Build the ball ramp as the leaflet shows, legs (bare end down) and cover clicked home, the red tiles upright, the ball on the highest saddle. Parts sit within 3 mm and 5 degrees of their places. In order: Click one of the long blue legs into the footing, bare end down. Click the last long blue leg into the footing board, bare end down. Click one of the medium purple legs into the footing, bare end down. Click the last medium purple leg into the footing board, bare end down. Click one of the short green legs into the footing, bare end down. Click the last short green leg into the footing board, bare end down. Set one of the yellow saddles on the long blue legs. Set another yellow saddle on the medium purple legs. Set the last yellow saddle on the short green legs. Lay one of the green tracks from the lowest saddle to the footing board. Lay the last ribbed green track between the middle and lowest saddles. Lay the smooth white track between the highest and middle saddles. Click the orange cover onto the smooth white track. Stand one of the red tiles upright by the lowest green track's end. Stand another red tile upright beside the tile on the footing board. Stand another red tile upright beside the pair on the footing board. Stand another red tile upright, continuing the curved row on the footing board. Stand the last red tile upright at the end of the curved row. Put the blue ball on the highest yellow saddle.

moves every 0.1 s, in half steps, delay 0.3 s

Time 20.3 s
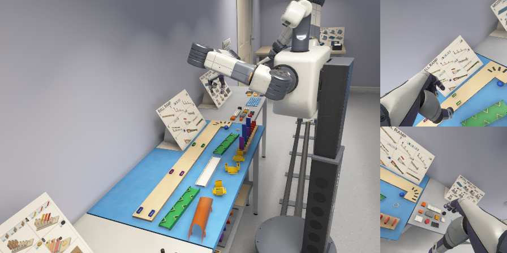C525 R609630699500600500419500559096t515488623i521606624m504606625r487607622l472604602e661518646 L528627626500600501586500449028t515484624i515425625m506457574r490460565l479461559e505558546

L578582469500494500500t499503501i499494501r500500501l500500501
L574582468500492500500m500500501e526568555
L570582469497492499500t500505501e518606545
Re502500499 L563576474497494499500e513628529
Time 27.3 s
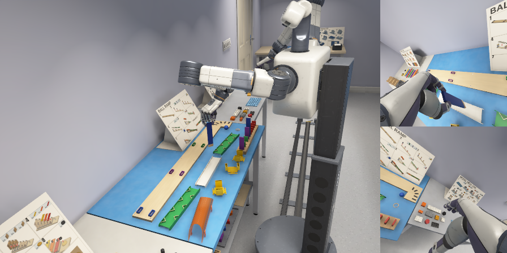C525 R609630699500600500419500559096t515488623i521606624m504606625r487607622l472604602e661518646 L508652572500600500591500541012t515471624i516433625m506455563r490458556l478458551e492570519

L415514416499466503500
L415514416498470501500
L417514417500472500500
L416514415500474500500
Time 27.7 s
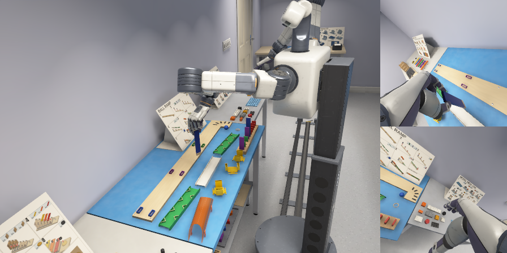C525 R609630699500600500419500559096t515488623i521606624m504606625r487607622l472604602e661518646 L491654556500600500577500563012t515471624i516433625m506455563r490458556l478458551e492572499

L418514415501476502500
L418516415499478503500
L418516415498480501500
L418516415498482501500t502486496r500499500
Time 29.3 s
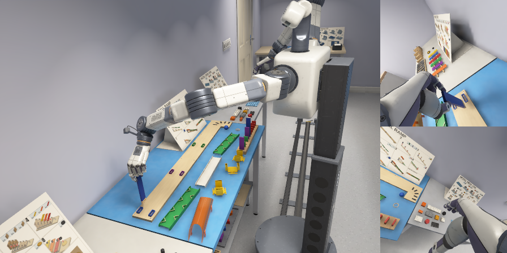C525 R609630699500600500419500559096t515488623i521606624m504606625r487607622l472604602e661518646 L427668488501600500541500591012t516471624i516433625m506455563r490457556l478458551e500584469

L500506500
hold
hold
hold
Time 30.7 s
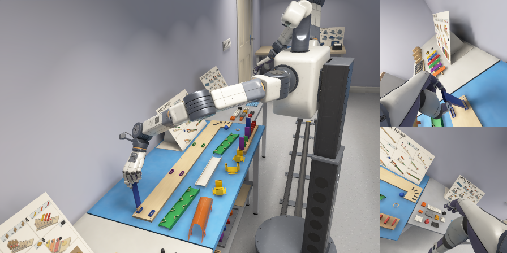C525 R609630699500600500419500559096t515488623i521606624m504606625r487607622l472604602e661518646 L423672484500600500541500591012t516471624i516433625m506455563r490457556l478458551e499587471

L499506504
hold
L499506498
L501506497
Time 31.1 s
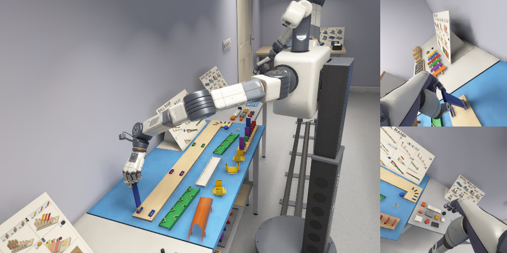C525 R609630699500600500419500559096t515488623i521606624m504606625r487607622l472604602e661518646 L423672485500600499540501592012t516471624i516433625m506455563r490457556l478458551e498587472

L502508499
L500506500
hold
hold
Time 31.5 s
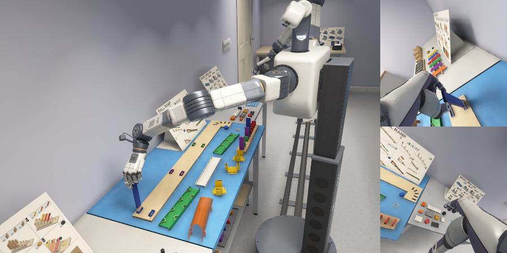C525 R609630699500600500419500559096t515488623i521606624m504606625r487607622l472604602e661518646 L423674485500600499539501592012t516471624i516433625m506455563r490457556l478458551e498587472

L501500502
hold
hold
L500504500
L500508500
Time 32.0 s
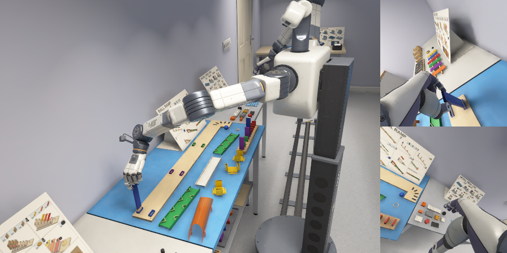C525 R609630699500600500419500559096t515488623i521606624m504606625r487607622l472604602e661518646 L423674485500600499539501592012t516471624i516433625m506455563r490457556l478458551e498588473

L500510500
L500508500
L500508500
L500508500
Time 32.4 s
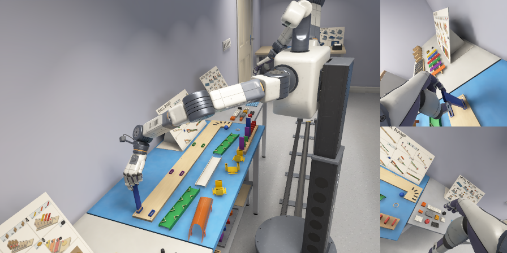C525 R609630699500600500419500559096t515488623i521606624m504606625r487607622l472604602e661518646 L423675485500600499539501592011t516471624i516433625m506455563r490457556l478458551e498588473

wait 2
L500500500
L500494500
hold
L500496500
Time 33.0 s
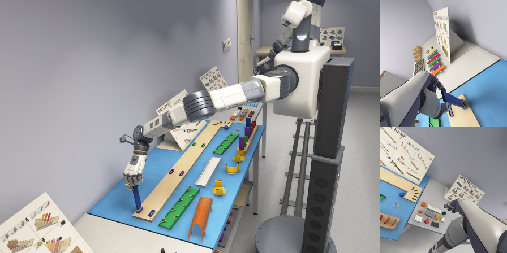C525 R610630699500600500419500559096t515488623i521606624m504606625r487607622l472604602e661518646 L423676485499600499539501592011t516470624i516433625m506455563r490457556l478458551e498588473

hold
L500496500
hold
Lt501493498i500507498
L500500500t500499500i500500501
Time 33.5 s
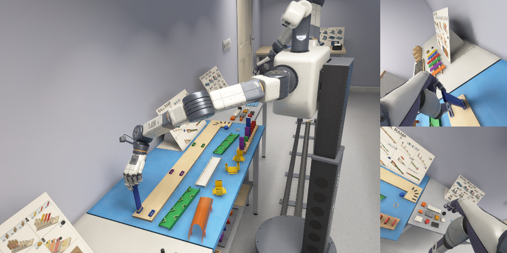C525 R609630699500600500419500559096t515488623i521606624m504606625r487607622l472604602e661518646 L423675485500600499539501592011t516471624i516433625m506455563r490457556l478458551e498588473

Lt500502500i500498500
Lt500504500i500496500
L500492500t500508500i500494500m500501503r500501502l500501501
L500478500t500508500i500494500m500501507r500503503l501502505
L506466506500498500500t500505500i500498500m500502507r500502506l500501504
L518460517500494500500m500501507r500501504l501502504
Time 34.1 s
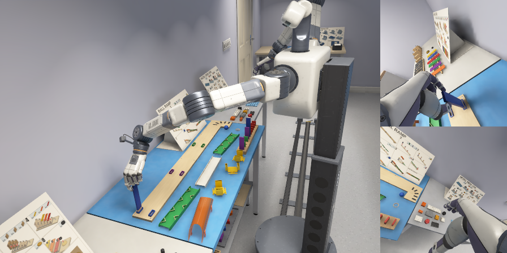C525 R610630699500600500419500559096t515488623i521606624m504606625r487607622l472604602e661518646 L423675485499600499539501592017t515474624i516429625m506455563r490457556l478458551e498588473

L539464538499488498500m500500505l501501504
L562470562499482496500r500500502l501501504
L581478583501476496500t500499500m500499502r500500502
L593484594501472496500r500500502
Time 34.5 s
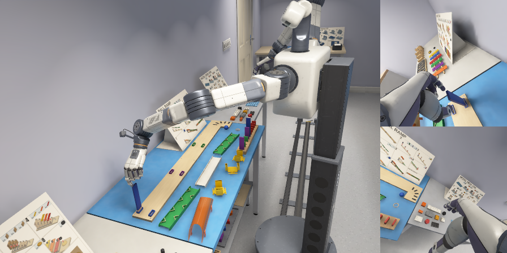C525 R609630699500600500419500559096t515488623i521606624m504606625r487607622l472604602e661518646 L425668487499600499537501593023t515480624i516426625m506457571r490460562l478461556e499586471

L600488603499470496500r500500502l500500501
L602490604499468496500r500500502
L605494605500468494500r500500502
L604496603500468494500e480500557
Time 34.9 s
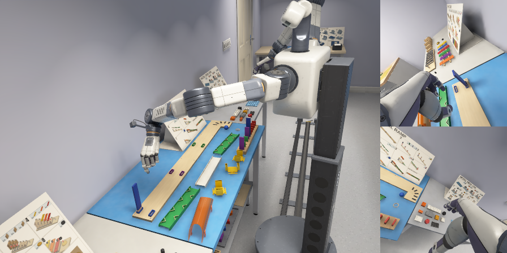C525 R609630699500600500419500559096t515488623i521606624m504606625r487607622l472604602e661518646 L442664503501600499521500598023t515480624i516426625m506456574r490460564l479461559e498584472

L602498604500470494500e480500563
L602498604501470496500e481504567
L605500605503470495500e483512573
L605502605502468493500e487498578
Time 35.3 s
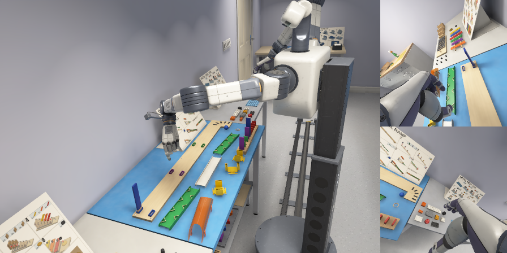C525 R609630699500600500419500559096t515488623i521606624m504606625r487607622l472604602e661518646 L462663524504600499499501600023t515479624i516426625m506456574r490460566l479461559e494584481

L605502605502468493500e489494583
L602502604501468496500e493504582
L607504605501468496500e495516583
L604506603503468495500e501520582
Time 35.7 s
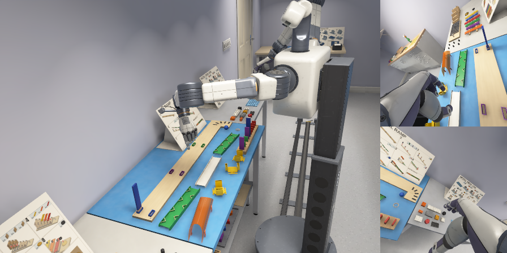C525 R609630699500600500419500559096t515488623i521606624m504606625r487607622l472604602e661518646 L483662545506600501478500598023t515479624i516426625m506456574r490460566l479461559e491584495

L604506603503470495500e505518582
L605506605505468494500e509516581
L607506607505468494500
L605506605503468495500
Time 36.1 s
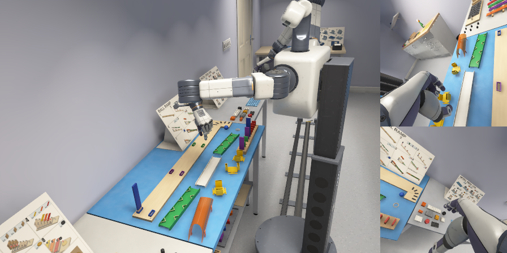C525 R609630699500600500419500559096t515488623i521606624m504606625r487607622l472604602e661518646 L503663565508600503458500591023t515479624i516426625m506456574r490460566l479461559e490586512

L605506605503468497500
L604508603503468497500e529538579
L607510605505468496500e533536578
L607510605505468496500
